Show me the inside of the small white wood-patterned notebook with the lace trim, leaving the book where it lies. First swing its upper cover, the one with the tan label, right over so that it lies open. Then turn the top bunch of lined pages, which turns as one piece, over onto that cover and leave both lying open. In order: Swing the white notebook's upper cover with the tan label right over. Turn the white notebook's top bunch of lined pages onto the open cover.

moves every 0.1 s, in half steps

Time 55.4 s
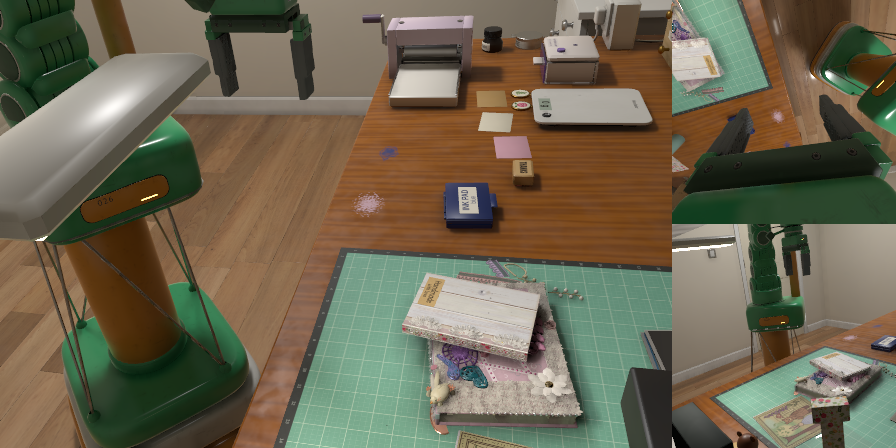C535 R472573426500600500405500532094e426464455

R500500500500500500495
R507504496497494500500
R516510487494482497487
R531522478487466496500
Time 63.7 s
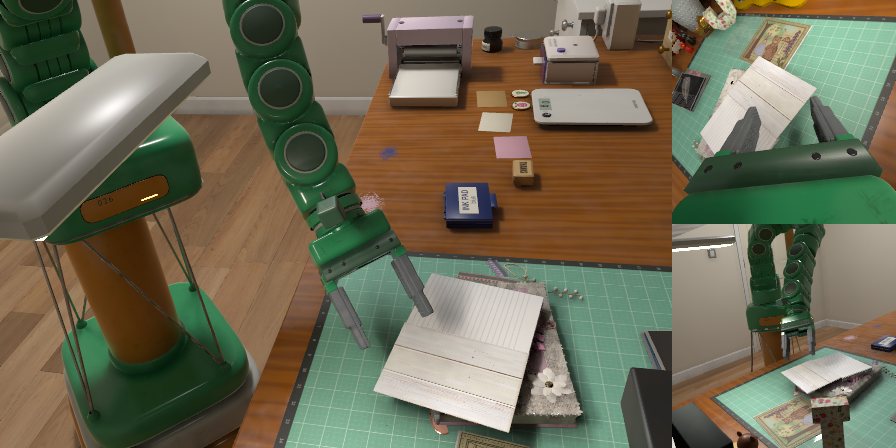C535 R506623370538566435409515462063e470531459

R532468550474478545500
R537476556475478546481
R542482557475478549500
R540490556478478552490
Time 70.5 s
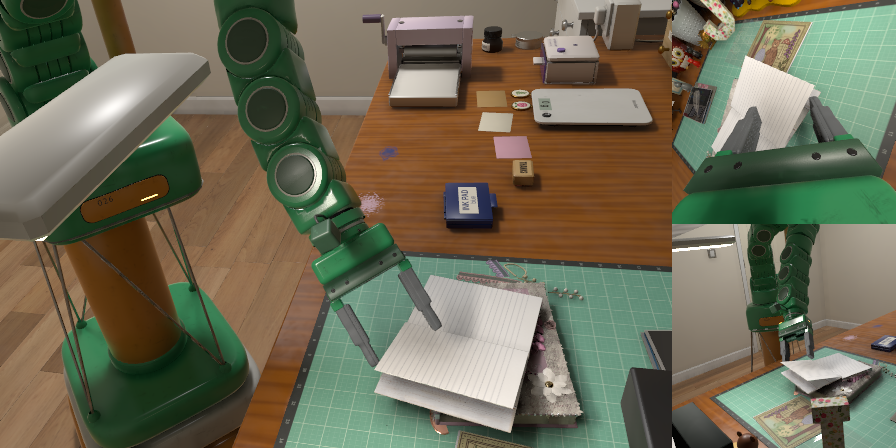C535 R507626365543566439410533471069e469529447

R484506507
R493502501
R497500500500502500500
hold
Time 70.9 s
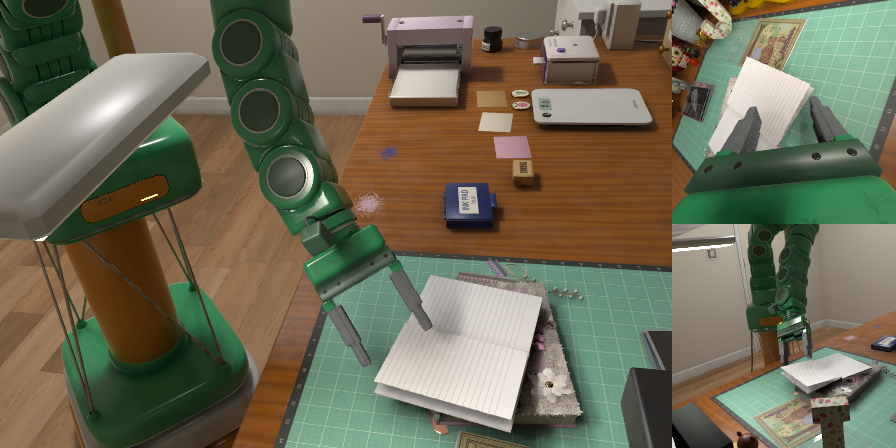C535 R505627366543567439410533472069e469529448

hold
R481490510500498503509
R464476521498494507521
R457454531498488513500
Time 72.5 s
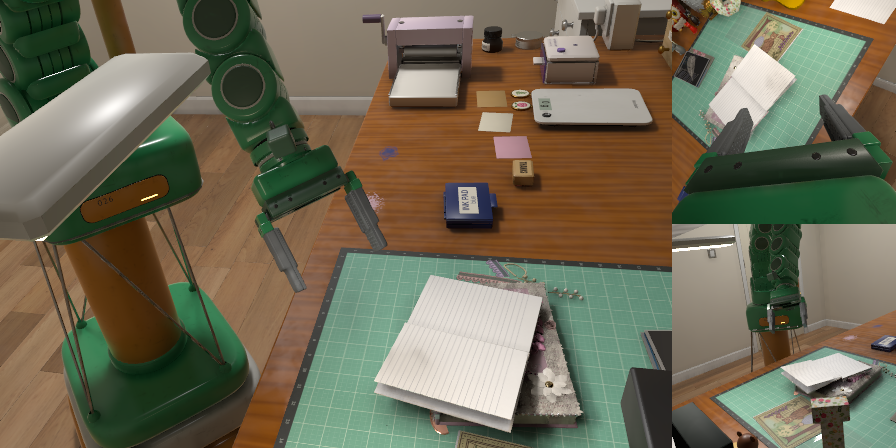C535 R491608378538574445411512455094e456503455

hold
hold
hold
hold
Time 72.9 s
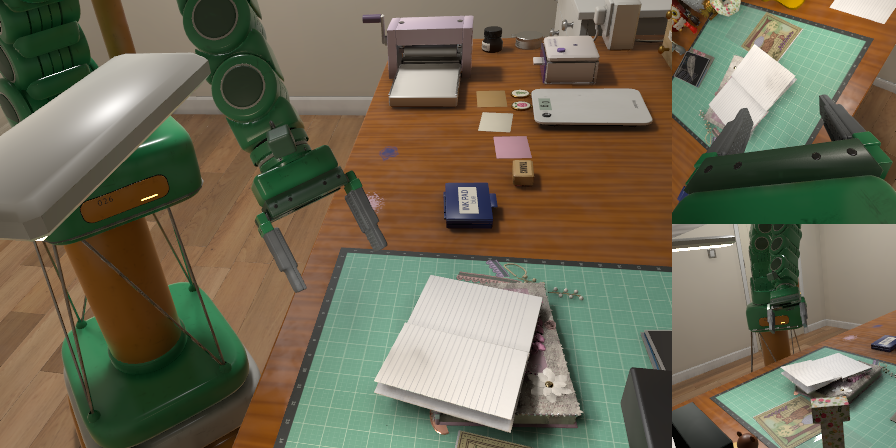C535 R491608378538574445411512455094e456503455

done
